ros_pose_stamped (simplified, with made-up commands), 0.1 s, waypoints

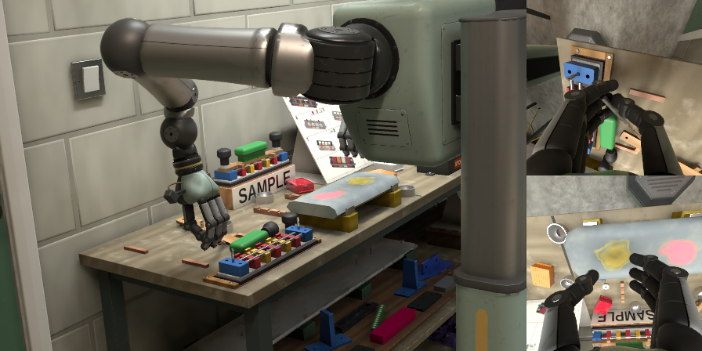R 410 -406 157, 1 0 -100, 0 100 0, 45, tips 0 -32 145, 23 31 146, 0 30 146, -23 30 147. L 468 128 69, -23 -1 -97, 97 8 -23, 0, tips 0 5 144, 23 -3 145, 0 -9 148, -23 -3 145. Base. Camera -563 1248 585, 60 -76 -25, -80 -60 -6
right_pose: {position: {x: 0.4101, y: -0.4055, z: 0.1567}, orientation: {x: -0.001, y: 1.000, z: 0.002, w: 0.006}}
right_gripper: {position: 0.0449}
right_thumb: {thumb_x: 0.0000, thumb_y: -0.0324, thumb_z: 0.1454}
right_index: {index_x: 0.0230, index_y: 0.0307, index_z: 0.1465}
right_middle: {middle_x: 0.0000, middle_y: 0.0302, middle_z: 0.1464}
right_ring: {ring_x: -0.0230, ring_y: 0.0304, ring_z: 0.1465}
left_pose: {position: {x: 0.4679, y: 0.1282, z: 0.0694}, orientation: {x: -0.674, y: -0.729, z: 0.085, w: 0.081}}
left_gripper: {position: 0.0000}
left_thumb: {thumb_x: 0.0000, thumb_y: 0.0048, thumb_z: 0.1439}
left_index: {index_x: 0.0230, index_y: -0.0034, index_z: 0.1452}
left_middle: {middle_x: 0.0000, middle_y: -0.0086, middle_z: 0.1479}
left_ring: {ring_x: -0.0230, ring_y: -0.0034, ring_z: 0.1453}
base: {forward: 0.0000, left: 0.0000, turn_left: 0.000}

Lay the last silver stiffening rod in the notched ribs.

right_pose: {position: {x: 0.4099, y: -0.4063, z: 0.1560}, orientation: {x: -0.001, y: 1.000, z: 0.003, w: 0.008}}
right_gripper: {position: 0.0450}
right_thumb: {thumb_x: 0.0000, thumb_y: -0.0320, thumb_z: 0.1453}
right_index: {index_x: 0.0230, index_y: 0.0308, index_z: 0.1464}
right_middle: {middle_x: 0.0000, middle_y: 0.0307, middle_z: 0.1462}
right_ring: {ring_x: -0.0230, ring_y: 0.0310, ring_z: 0.1464}
left_pose: {position: {x: 0.4834, y: 0.1344, z: 0.0614}, orientation: {x: -0.672, y: -0.734, z: 0.073, w: 0.070}}
left_thumb: {thumb_x: 0.0000, thumb_y: 0.0020, thumb_z: 0.1427}
left_index: {index_x: 0.0230, index_y: -0.0037, index_z: 0.1453}
left_middle: {middle_x: 0.0000, middle_y: -0.0022, middle_z: 0.1457}
left_ring: {ring_x: -0.0230, ring_y: -0.0033, ring_z: 0.1452}
base: {forward: 0.0000, left: -0.0003, turn_left: 0.000}
